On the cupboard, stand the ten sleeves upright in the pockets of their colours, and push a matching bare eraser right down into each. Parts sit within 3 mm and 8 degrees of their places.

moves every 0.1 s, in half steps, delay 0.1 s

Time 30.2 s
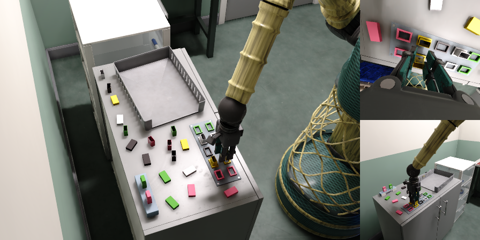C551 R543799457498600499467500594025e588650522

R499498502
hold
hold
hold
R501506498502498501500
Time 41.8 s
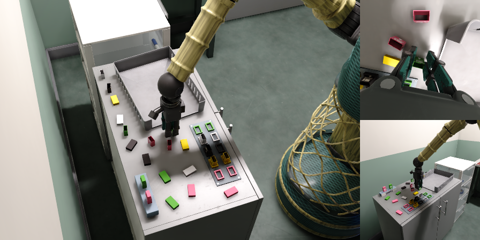C551 R496804488499600500469500595025e563665545

hold
hold
R509486500
R524470502
R563464505500498500500
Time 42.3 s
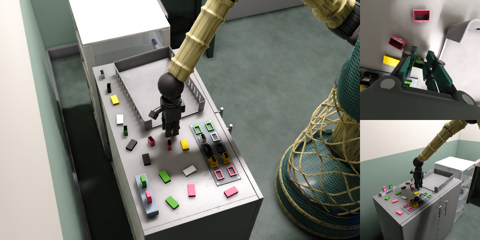C551 R496804488499600500469500595025e563664545

R597470509e550442513
R597484509500498500500e545450508
R578498508500496500500e534468500
R543506505501498498500e517486498
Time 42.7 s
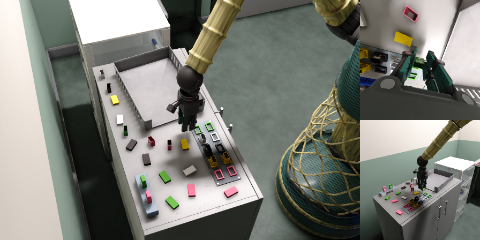C551 R513798490498600499468500595025e573653548

Re503498499
hold
R500500500
hold
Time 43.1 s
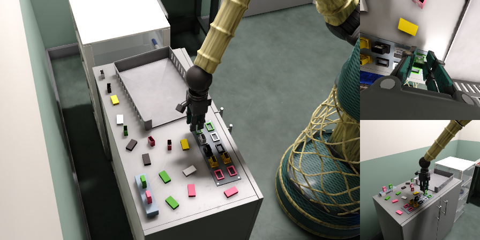C551 R518798490499600499467500594025e575651547

R501506498
R500514500
R500516500
R500514500
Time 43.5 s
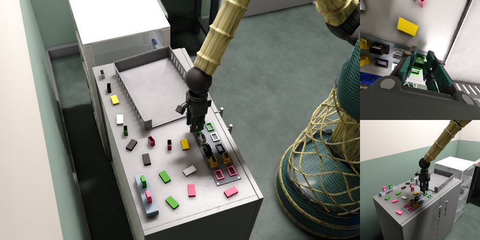C551 R519801490499600500467500594025e574652547

R500512500502498501500
R500512500
R501508498500500500500
hold
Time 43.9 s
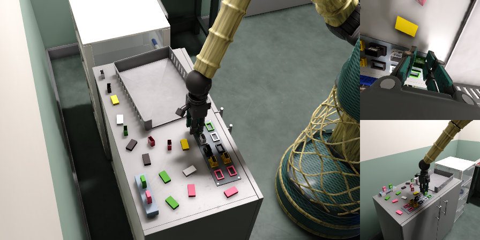C551 R518803490499600500466499594025e573654545

hold
R500498500500500500511
hold
hold
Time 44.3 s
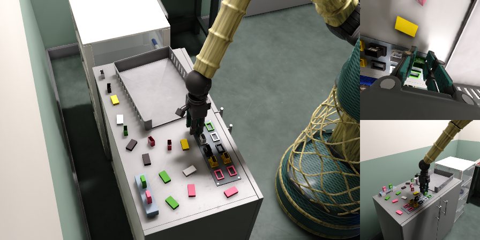C551 R518803490499600500467500594031e573654545

hold
hold
hold
R502478501
R497458496500502500500
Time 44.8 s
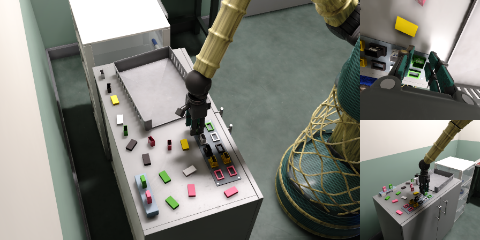C551 R518803490499600500467500594036e573654545

R474458481500508500500
R444472461500518500500e487516482
R415492443500526500500e472540463
R403502436500530500500e465554447
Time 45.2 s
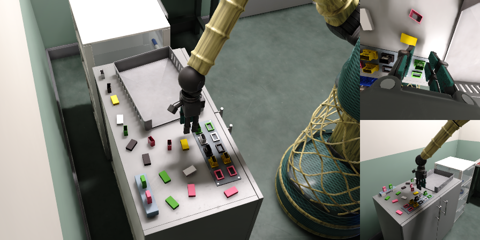C551 R510795485499600500476500597036e574653545

R411506441499528502500e468556446
R430508453499522502500
R461506475499512502500
hold
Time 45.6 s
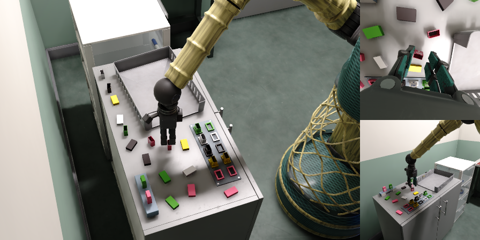C551 R493797473499600500494500600036e567665534

hold
hold
R500516500
R499532502500502500500
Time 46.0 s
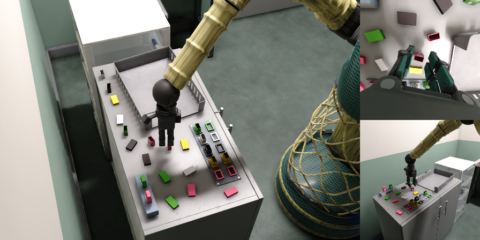C551 R492797473499600500495500600036e567666533

R501534503
R502528501
R503518499
R501508498
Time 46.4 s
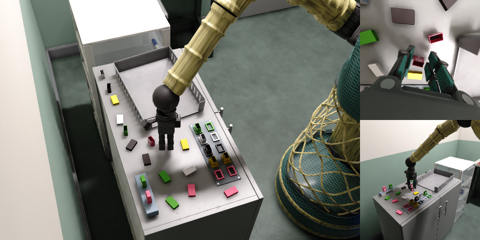C551 R492804473499600500495500600036e565669531

hold
R500498500500500500487
hold
R500500500
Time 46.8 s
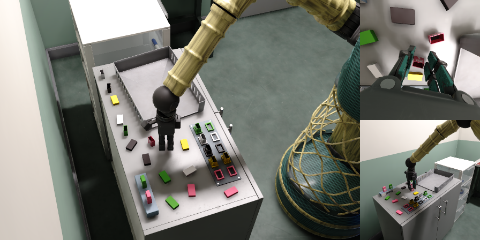C551 R492804473499600500495500600026e564670531

hold
hold
hold
R514480491500498500500
R529460479500494500500
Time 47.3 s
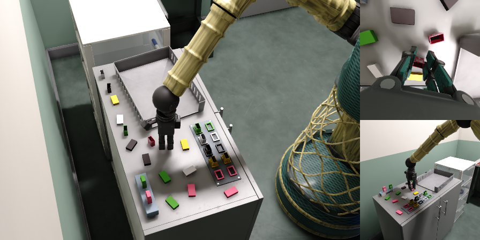C551 R493804473499600500495500600025e564670531

R553450460499490502500
R575454445500486500500
R584462436500484500500e545464476
R584472436500484500500e543468475
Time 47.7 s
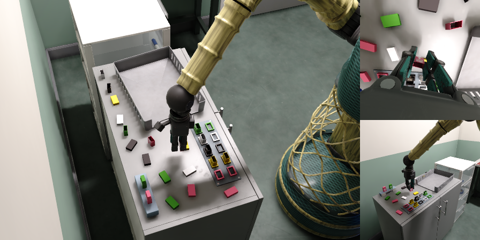C551 R506794463498600499487500599025e572662528

R587480435501484498500e538476471
R587490435501484498500e536482467
R584506436501484498500e532492462
R577520441501484498500e525502461
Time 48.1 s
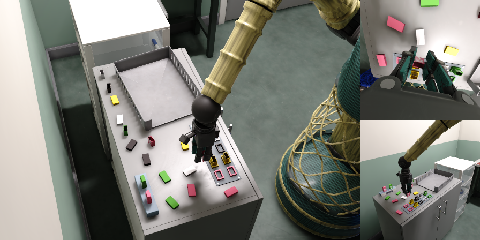C551 R525791450498600500475500597025e581656522

R558534456500488500500
R537540472498492499500
R517526489
hold
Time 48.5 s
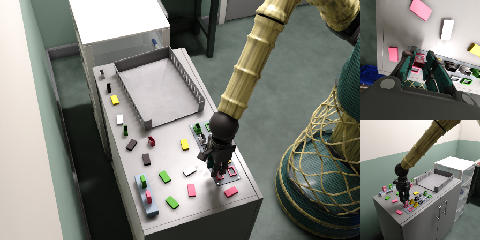C551 R536798441499600500467499594025e585658514

hold
hold
hold
R500508500
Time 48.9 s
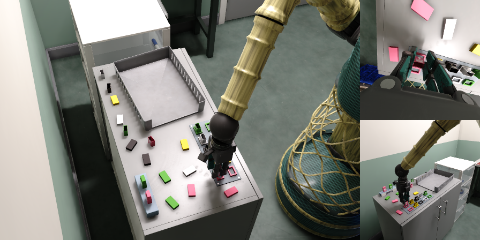C551 R536798441499600500467500594025e585658513

R500514500
R501516498501500503500
R500514500
R502512501500500500500
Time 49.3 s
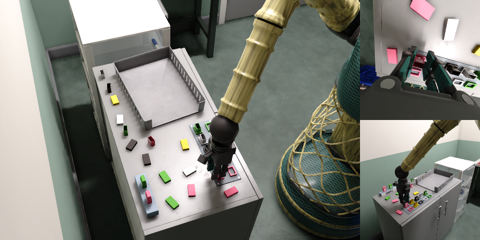C551 R536801441498600500467499594025e585659512

R500514500
R498510499
hold
hold
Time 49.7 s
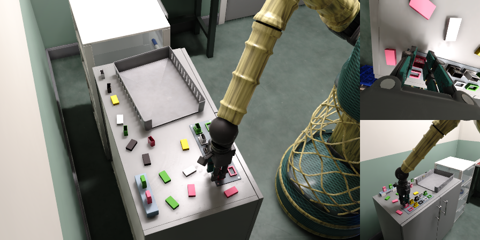C551 R536803441499600500467500594025e584661511

R500500500500500500511
hold
hold
hold
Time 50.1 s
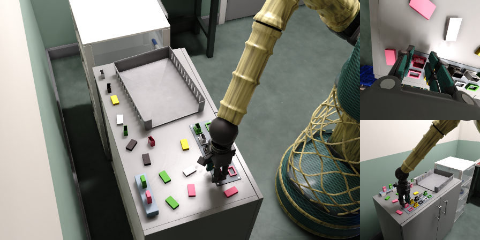C551 R536804441499600500467500594036e584661511

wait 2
R499478502
R492458507
R469452520500504500500
R446460532500506500500
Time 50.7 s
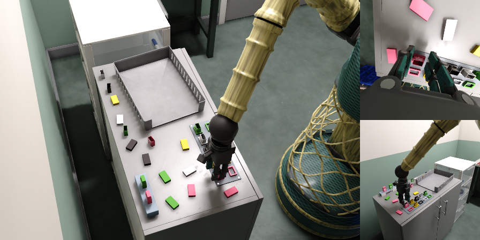C551 R535799442498600500467500594036e585658513

R423466542500506500500
R409470551500506500500e462506550
R407476555500508500500e457512550
R404480555500508500500
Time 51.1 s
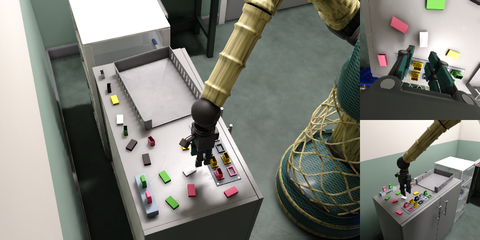C551 R520791450499600500471500596036e579658522

R405484554500508500500
R407488555502508501500
R405494554501506503500
R404498553499506502500
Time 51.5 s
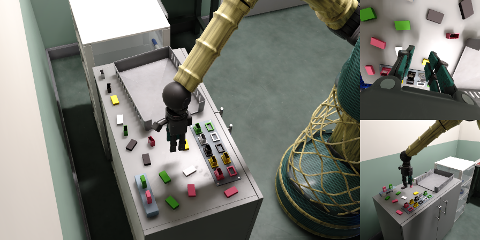C551 R499787462499600500477500597036e570662531

R405502554500508500500
R404508555500508500500e455546528
R404514555501508503500e454552527
R406518556501508503500
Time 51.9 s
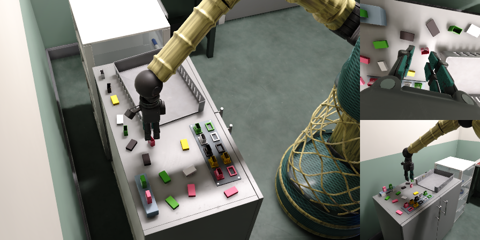C551 R477787474499600500482500598036e561671537

R408524553500508500500
R416530546500506500500
R438530535501504503500
R463526523501504503500
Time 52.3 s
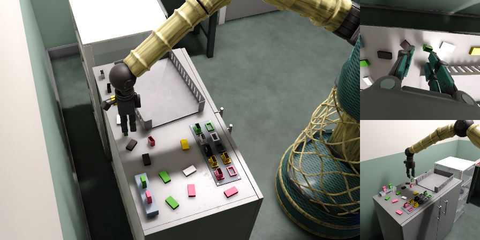C551 R457793485500600500488500599036e551685541

R485512508
R497502501
hold
hold
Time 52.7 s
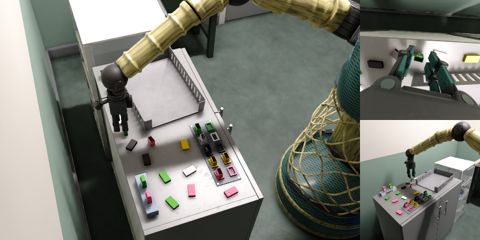C551 R451796488499600500490500599036e548690541

hold
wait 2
R504498497
hold
R501498498
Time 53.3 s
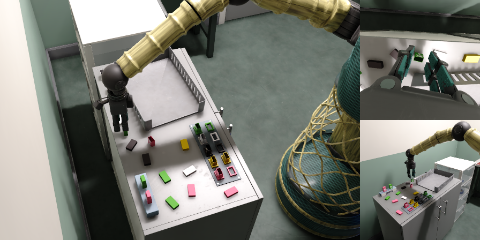C551 R451796488499600500490500599036e548690541

hold
hold
R500516500
R500530500
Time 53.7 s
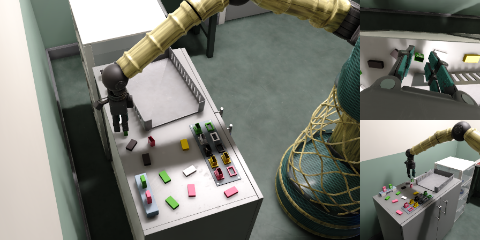C551 R451796488499600500490500599036e548690541

R500536500
R500528500
R500516500
R500506500
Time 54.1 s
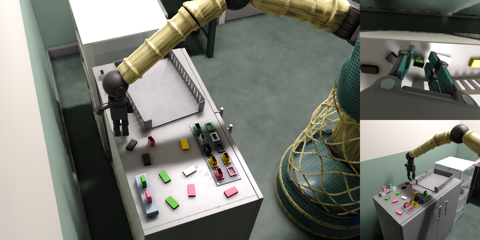C551 R451804488499600500490500599036e547694540

hold
R502500501500500500487
hold
hold
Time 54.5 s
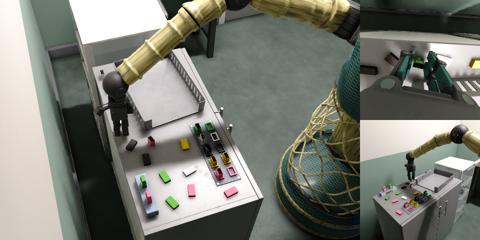C551 R451804488499600500490500599026e547694540

hold
hold
hold
R501474498
R504450497
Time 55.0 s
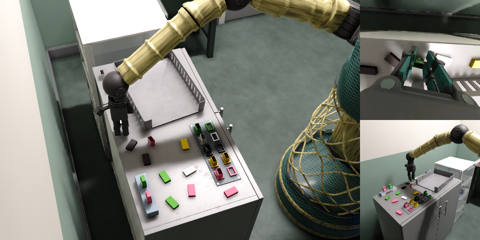C551 R451804488499600500490500599025e547694540

R519430499500498500500
R538426502500496500500
R566428504500494500500
R591436504500494500500e551402536
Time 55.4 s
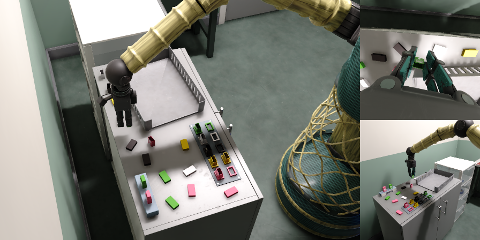C551 R457789489498600500488500599025e551684542

R606452505500492500500
R611470505501490498500
R611490505501490498500
R613504506501490498500
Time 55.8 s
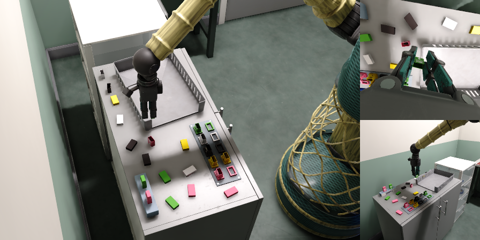C551 R480781490498600499481500598025e563663550

R612516508501492498500
R610524507501492498500
R613534506501490498500e535466507
R613538506501490498500
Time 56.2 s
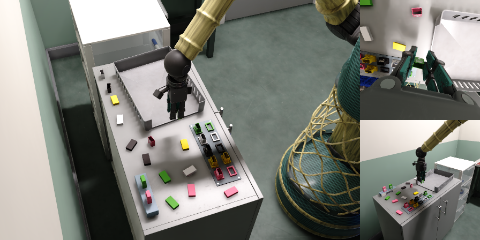C551 R504785492498600500475500597025e574651552

R605540507501490498500
R599544506499492497500
R575542504499494497500
R546536504
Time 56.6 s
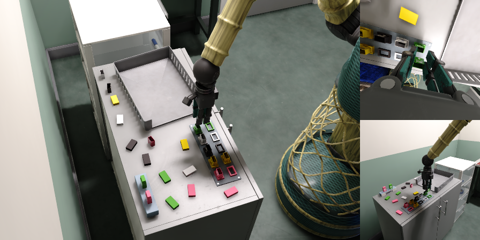C551 R526795494498600499468500595025e580646551

R520522501
R507508499
hold
R500498500
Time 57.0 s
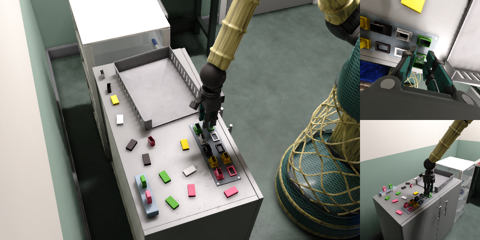C551 R530799494499600500468500595025e581646548

hold
hold
R500500500
R498500499
hold
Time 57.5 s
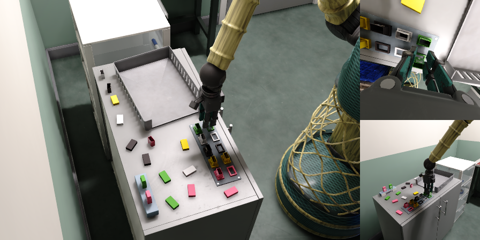C551 R530799494499600500467500595025e580646548

R500500500
hold
hold
R500506500501498503500
R500512500
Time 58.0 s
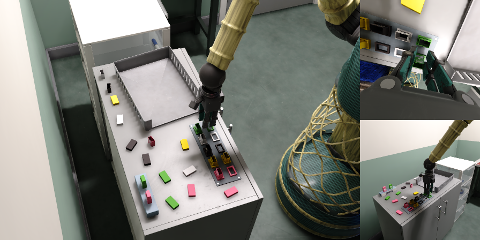C551 R530799494499600500467500595025e580646548

R502512501500498500500
R502512501
R500512500
R501512498
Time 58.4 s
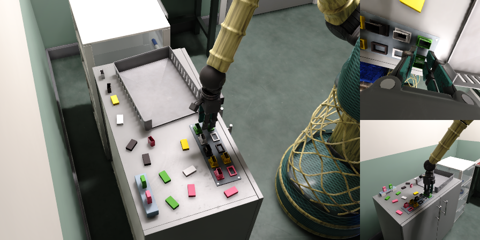C551 R530802495498600500466500594025e579647547

R501508498
hold
hold
hold
R500500500500500500511
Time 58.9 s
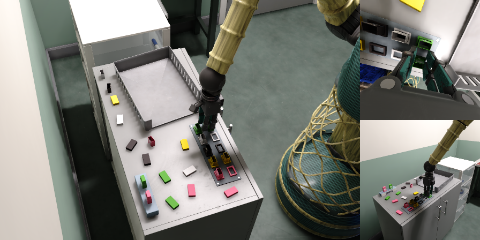C551 R530803494498600500466500594025e579648546

hold
hold
hold
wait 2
R501486498
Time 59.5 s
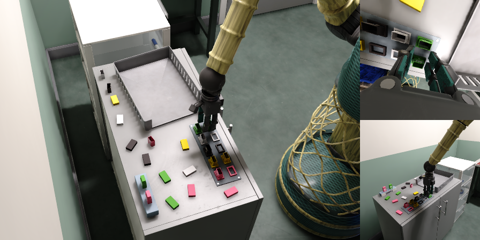C551 R530803494498600500466500594036e578649546

R500470500
R488460509
R470456522e503488545
R439456538e490496561
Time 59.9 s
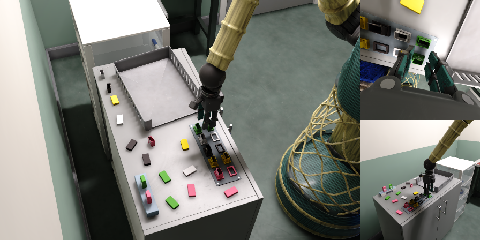C551 R529798495498600500466500594036e580646549

R415456552e480506567
R404460560500498500500e475514568
R401466562e471520562
R398472563e468526555
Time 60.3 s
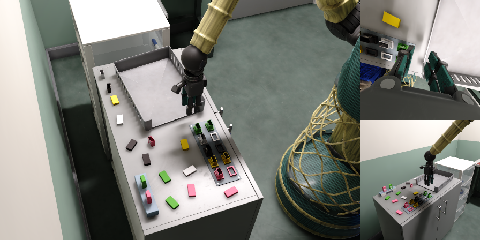C551 R512788506498600499465500594036e576647563

R397478565e466530550
R399486566e464536542
R400488564e464540537
R398492563
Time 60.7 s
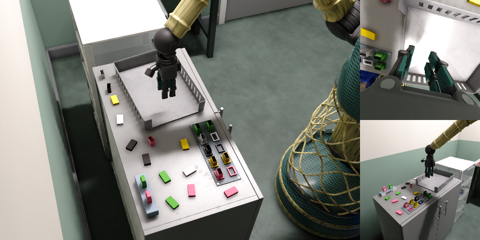C551 R489783520499600499465500594036e569654575

R398496563
R397500565502498501500
R400506564
R398510563e454568518
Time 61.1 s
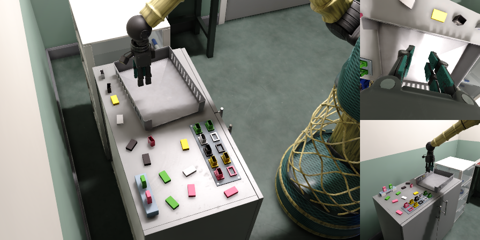C551 R466782534499600499465500594036e559665581

R398514563
R398522563
R399528561
R405534558501498503500
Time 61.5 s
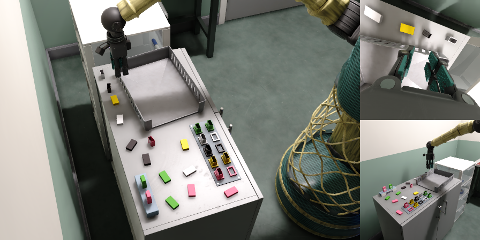C551 R443785548500600500464500593036e549682584

R414538554
R433538541
R455538526
R476524510
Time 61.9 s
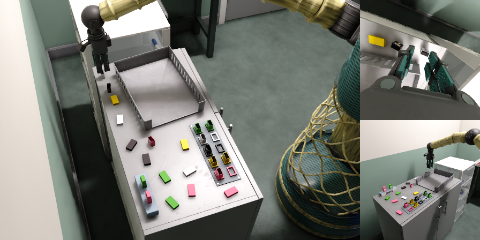C551 R424793560500600500464500593036e539704581

hold
hold
hold
hold
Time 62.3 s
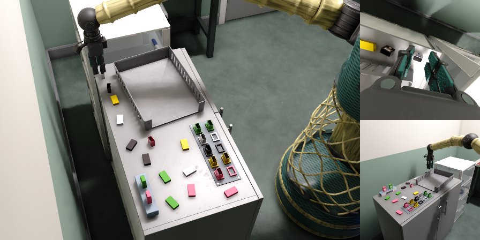C551 R421796561499600500464500593036e537709579

hold
hold
R502502501
hold
